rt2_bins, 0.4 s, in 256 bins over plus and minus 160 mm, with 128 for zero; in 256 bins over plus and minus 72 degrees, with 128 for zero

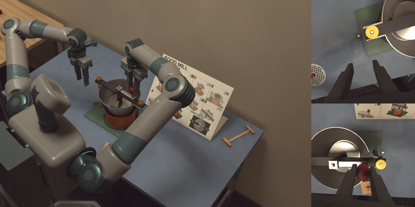R 526 51 266, -1 5 -100, 0 -100 -5, 30. L 421 302 227, 0 -1 -100, 0 -100 1, 47. Base. Camera -331 -862 1498, 51 46 -73, 70 -72 4

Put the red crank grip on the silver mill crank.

0 128 128 125 128 128 128 255 128 128 128 128 128 128 161 128 128 128
